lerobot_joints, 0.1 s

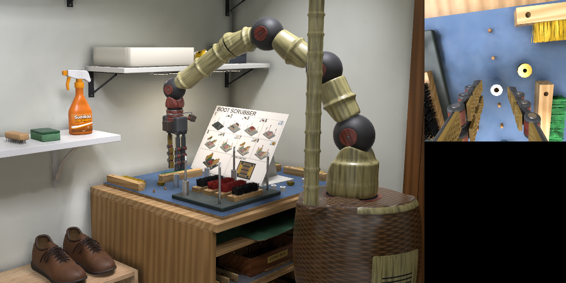R joints -37 27 22 74 0 57 -72, 570 401 104, -1 -1 -100, 95 31 -1, 40. Torso joints 198. Base. Camera -1406 1107 541, 91 -39 -17, -40 -92 1
{"j1.pos": -36.7, "j2.pos": 27.3, "j3.pos": 22.4, "j4.pos": 73.9, "j5.pos": -0.2, "j6.pos": 56.5, "j7.pos": -71.6, "grip.pos": 30, "t1.pos": 197.8, "forward.pos": 0.0, "left.pos": 0.0, "turn_left.pos": 0.0}

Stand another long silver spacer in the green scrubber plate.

{"j1.pos": -36.4, "j2.pos": 27.9, "j3.pos": 22.9, "j4.pos": 73.8, "j5.pos": -0.4, "j6.pos": 55.1, "j7.pos": -71.7, "grip.pos": 30, "t1.pos": 197.9, "forward.pos": 0.1, "left.pos": 0.0, "turn_left.pos": 0.0}
